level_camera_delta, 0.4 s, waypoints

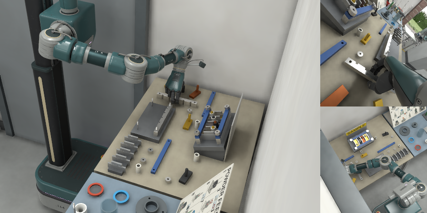R 141 1149 1496, 4 99 10, -34 11 -93, 22, tips 15 28 124, 24 64 126, 6 66 125, -10 40 66, -22 39 60. Base. Camera 1170, 3 63 78, 100 -5 0

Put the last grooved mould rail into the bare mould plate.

R500500500500500500492t500504500i500498500m500494500r500500500l500500500 B500500500
